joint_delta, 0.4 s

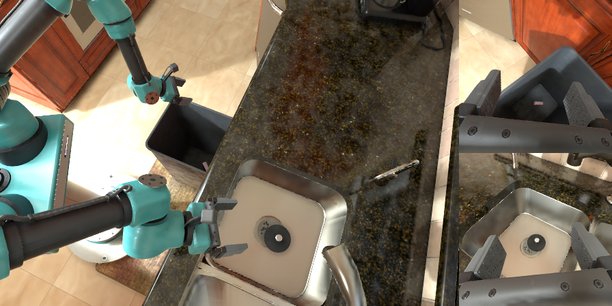R joints -7 29 109 32 -30 122, 710 -251 1051, 92 -2 -38, 7 -97 23, 92. L joints 10 51 124 17 -55 155, 586 340 747, 77 18 -61, 22 -97 0, 88. Camera 680 -308 1634, 6 37 -93, 99 -12 2

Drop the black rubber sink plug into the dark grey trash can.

R553608327636628419482 L532408481546586461500
